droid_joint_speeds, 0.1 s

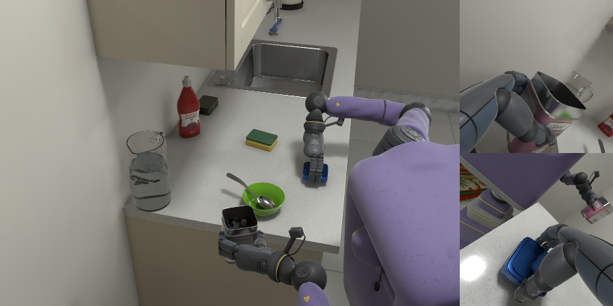R joints 118 129 -108 117 -65 91 96, 193 -497 36, 0 1 -100, 25 97 1, 76, tips 17 -4 106, 26 87 107, 7 87 107. L joints 65 15 -79 116 0 -56 143, 461 -133 135, 13 -95 -29, -99 -14 0, 67, tips 16 0 106, 26 -83 106, 7 -83 106. Torso joints 326. Camera 551 641 929, -7 -81 -58, -100 8 0

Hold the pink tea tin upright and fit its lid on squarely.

[0.00, 0.00, 0.00, 0.00, 0.00, 0.00, 0.00, 0.26, 0.000, 0.000, 0.000, 0.000, 0.000, 0.000, 0.000, 0.000, 0.000, 0.00, 0.00, 0.00, 0.00, 0.00, 0.00, 0.00, 0.36, 0.000, 0.000, 0.000, 0.000, 0.000, 0.000, 0.000, 0.000, 0.000, 0.000]
